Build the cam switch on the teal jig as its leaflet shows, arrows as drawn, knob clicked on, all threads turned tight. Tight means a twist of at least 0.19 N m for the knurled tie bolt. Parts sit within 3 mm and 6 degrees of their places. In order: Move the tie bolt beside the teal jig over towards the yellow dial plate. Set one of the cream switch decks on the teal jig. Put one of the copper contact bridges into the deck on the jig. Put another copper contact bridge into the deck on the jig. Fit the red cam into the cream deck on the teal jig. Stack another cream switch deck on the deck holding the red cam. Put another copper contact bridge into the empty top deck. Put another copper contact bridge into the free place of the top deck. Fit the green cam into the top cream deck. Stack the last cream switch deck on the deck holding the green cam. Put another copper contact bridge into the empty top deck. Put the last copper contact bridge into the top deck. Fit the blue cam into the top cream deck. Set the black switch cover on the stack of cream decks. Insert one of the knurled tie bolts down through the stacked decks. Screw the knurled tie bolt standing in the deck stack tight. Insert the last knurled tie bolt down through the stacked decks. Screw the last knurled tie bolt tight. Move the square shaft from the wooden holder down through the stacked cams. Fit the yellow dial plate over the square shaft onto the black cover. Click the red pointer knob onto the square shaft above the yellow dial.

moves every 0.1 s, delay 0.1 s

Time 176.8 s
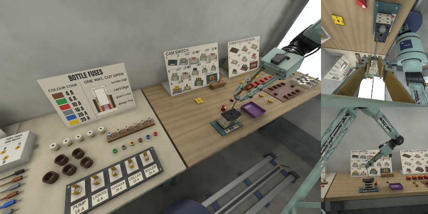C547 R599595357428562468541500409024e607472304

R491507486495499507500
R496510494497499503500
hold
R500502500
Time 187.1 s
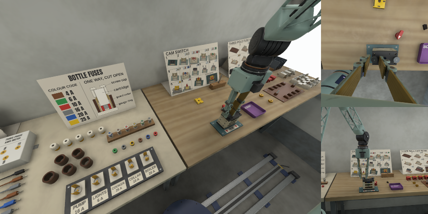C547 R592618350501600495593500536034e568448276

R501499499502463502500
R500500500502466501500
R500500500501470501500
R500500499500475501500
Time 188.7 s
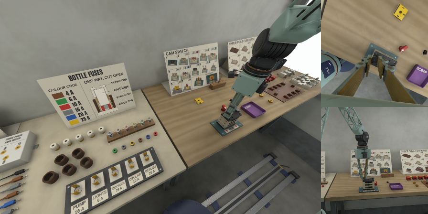C547 R592618350500600500577500563023e568447273

R500502500500541500500
R500502500500541500500
R500503500500542500500
R500503500500542500500
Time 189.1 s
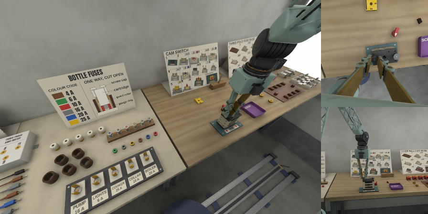C547 R592618350500600500600500507023e568447273

R500503500500541500500
R500503500500541500500
R500503500500542500500
R500503500500541501500
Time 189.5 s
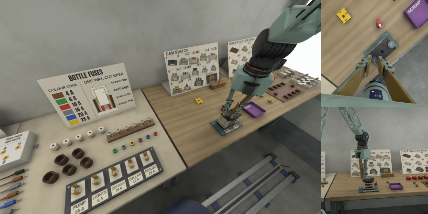C547 R592618350500600500586500449023e568447273

R500503500500541501500
R500503500500541500500
R500503500500542500500
R500503500501542500500
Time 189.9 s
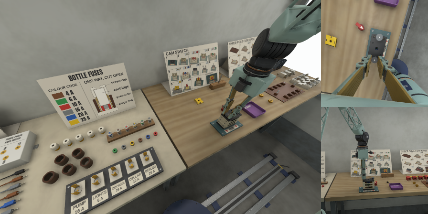C547 R592618350500600500542500409023e568447274

R500503500500541500500
R500503500500541500500
R500503500500542500500
R500503500500542500500
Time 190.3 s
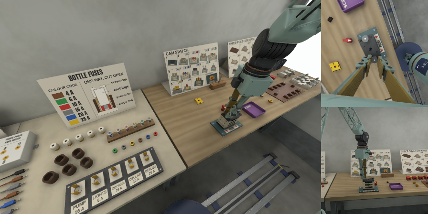C547 R592618350500600500482500402023e568447274

R500503500500541500500
R500503500500541500500
R500503499501541500500
R500503499501541500500
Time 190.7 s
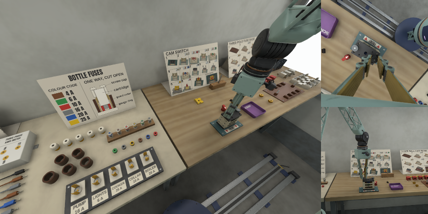C547 R592618350500600500429500430023e568447274

R500503499500541500500
R500503500499542500500
R500503500499542500500
R500503500500533500500
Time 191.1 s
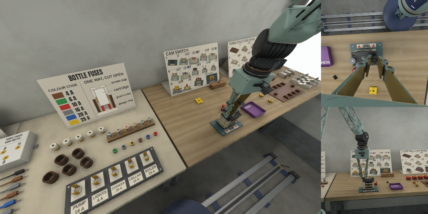C547 R592618350500600500401500483023e568447273

R500503499500517500500
R500503499500505500500
hold
hold
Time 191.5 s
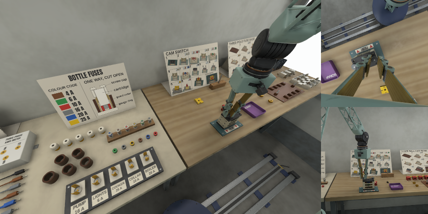C547 R592618350501600500400501507023e568447274

R500500500
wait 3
R500502500500497500510
R500503500500492500508
R500503499500479500500
R500501500500466501500
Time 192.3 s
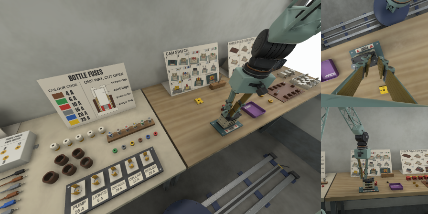C547 R592619350501600500400501501031e568447274

R500499500500460500500
R500500501500459500500
R500500500500458500500
R501500500500459500500
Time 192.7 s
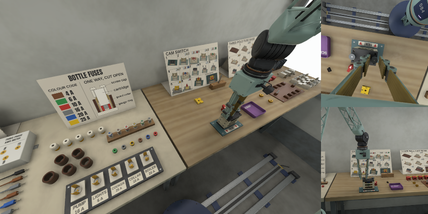C547 R592619350500600500414500450032e568448274

R500500500500459500500
R500500500500459500500
R500500500500459500500
R500500500500459500500
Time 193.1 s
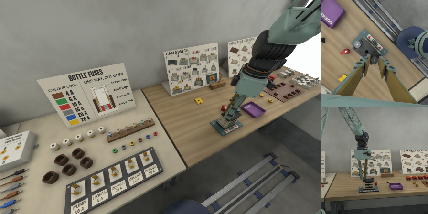C547 R592619350500600500458500409032e568448274

R500500500500459500500
R500500500500459500500
R500500500500459500500
R500500500500459500500
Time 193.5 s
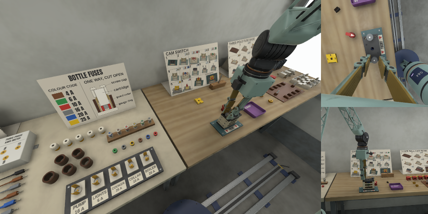C547 R592619350500600500518500402032e568447274

R500500500500459500500
R500500500500459500500
R500500500500459500500
R500500500500459500500
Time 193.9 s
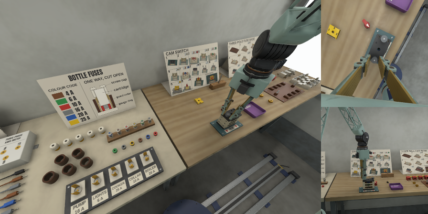C547 R592619350500600500571500430032e569447274

R500500500500459500500
R500500500500459500500
R500500500500459500500
R500500500500459500500
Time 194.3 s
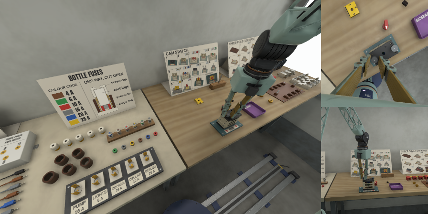C547 R592619350499600500599501483032e569448274

R500500500500459499500
R500500500500459499500
R499500500500459500500
R500500500500459500500
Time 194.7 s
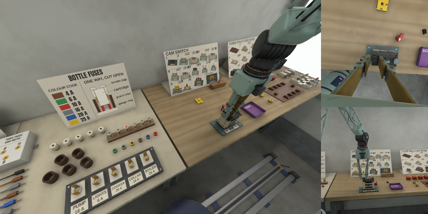C547 R592619350500600500590500543032e569448274

R500500500500459500500
R500500500500459500500
R500500500500459500500
R500500500500459500500
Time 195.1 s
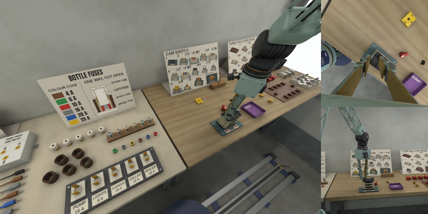C547 R592619350500600500550500587032e568448274

R500500500500459500500
R500500500500459500500
R500500500500460500500
R500500500500460500500
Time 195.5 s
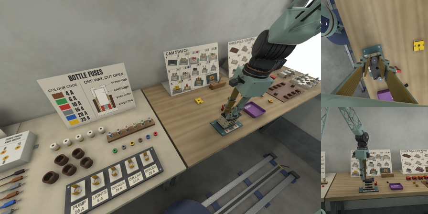C547 R592619350500600500491500600032e568448274

R500500500500459500500
R500500500500459500500
R500499500500459500500
R500500500500464500500
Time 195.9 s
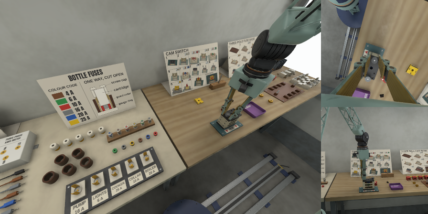C547 R592619350500600500436500577032e568448274

R500500500500479500500
hold
R500500500500500500500
hold
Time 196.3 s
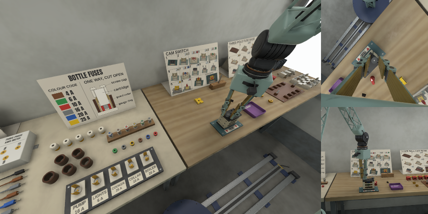C547 R592619350500600500414500551032e568447274

R500500500500501500482
R500500500500503500500
R500500500500510500500
R500500500500524500500
R500500500500536500500
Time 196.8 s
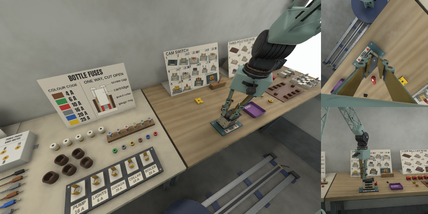C547 R592619350500600500417500556024e568448274

R500500500500541500500
R500500500500541500500
R500500500500541500500
R500500500500541500500
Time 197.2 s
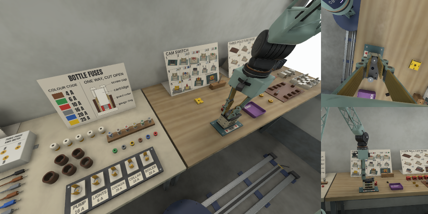C547 R592619350500600500460500592023e568448274

R500500500500541500500
R500500500500541500500
R501500500500541500500
R501500499500541500500
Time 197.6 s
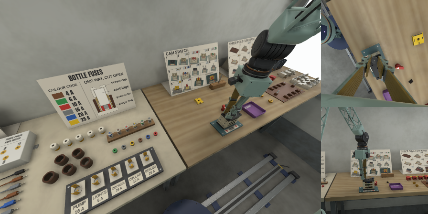C547 R592619350500600500520500598023e568448274

R500500499500541500500
R500500499500542500500
R500500499500541500500
R500500499500541500500
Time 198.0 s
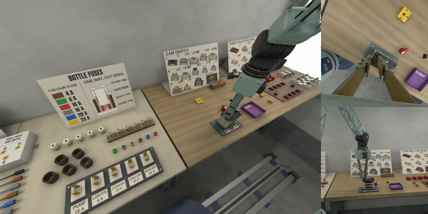C547 R592619350500600500572500569023e569448274

R500500499500541500500
R500500499500541500500
R500500499500541500500
R500500499500541500500
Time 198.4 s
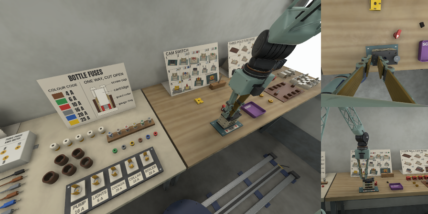C547 R592619350500600500599500515023e569448274

R500500499500541500500
R500500499500541500500
R500500499500541500500
R500500499500541501500
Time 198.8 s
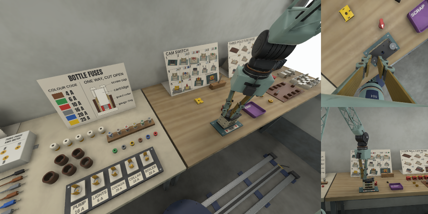C547 R592619350500600500590500456023e568448274

R500500499500541501500
R500500499500542501500
R499500499500541500500
R499500499500541500500
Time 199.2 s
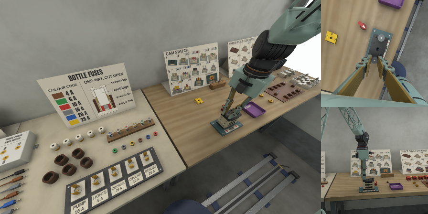C547 R593619350500600500548500412023e569448274

R499500499500541500500
R500500500500541501500
R500500500500541501500
R500500500500541501500
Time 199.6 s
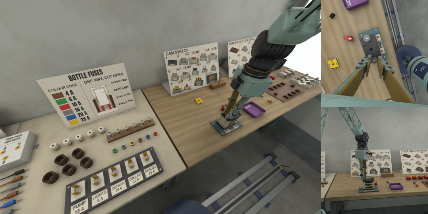C547 R592619350500600500490500401023e568448274

R499500500500541500500
R499500500500541500500
R499500500500541500500
R499500500500541500500
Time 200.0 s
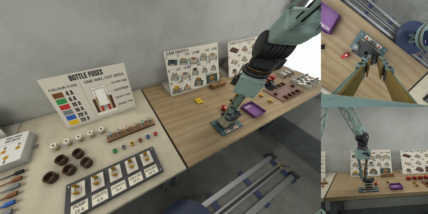C547 R592619350500600500435500424023e569448274

R500500500500541500500
R500500500500541500500
R500500500500541500500
R500500500500533500500
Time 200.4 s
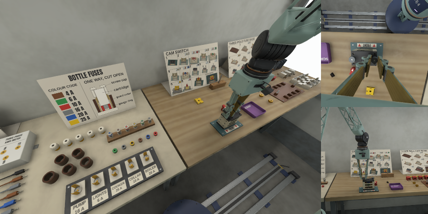C547 R592619350500600500403500476023e568448274

R500500500500518500500
hold
hold
R500500500500497500510
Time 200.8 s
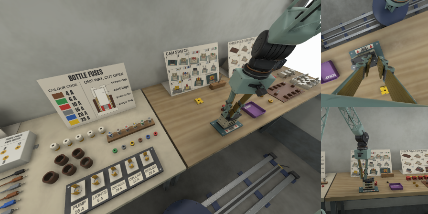C547 R592619350500600500400500506023e568448274

R500500500500492500508
R500500500500479500500
R500500500500466500500
R500499500500460500500
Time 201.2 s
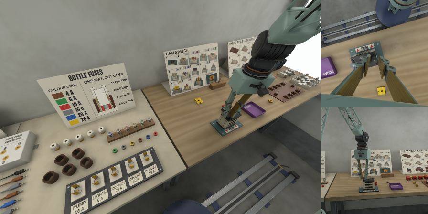C547 R592619350501600500400501492032e568448274

R500500500500459500500
R500500500500459500500
R500500500500458500500
R500500500500458500500
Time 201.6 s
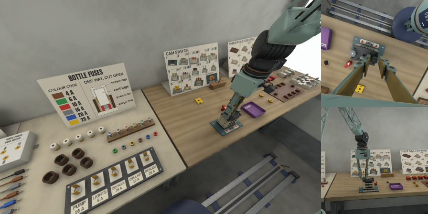C547 R592619350500600500422501437032e568447274

R500500500500459500500
R500500500499460500500
R500500500499459500500
R500500501500459500500
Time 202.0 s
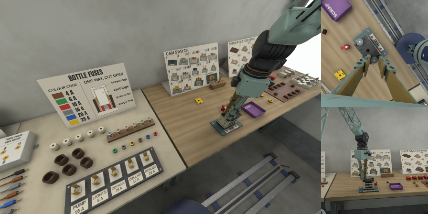C547 R592619350500600500473500404032e568447274

R500500500500459500500
R500499500500459500500
R500500500500459500500
R500500500500459500500
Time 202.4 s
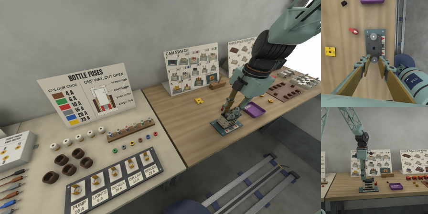C547 R592619350500600500533500406032e568448274

R500500500500459500500
R500500500500459500500
R500500500500459500500
R500500500500459500500
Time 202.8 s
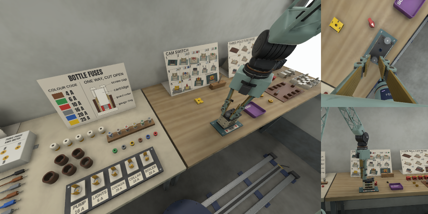C547 R592619350500600500581500442032e568447274

R500500500500459500500
R500500500500459500500
R500500500500460500500
R500500500500460500500
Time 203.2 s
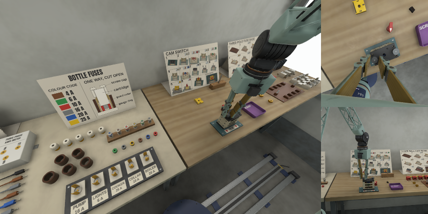C547 R592619350500600500600500499032e569448274

R500500500500459500500
R500500500500459500500
R500500500500459500500
R500500500500459500500
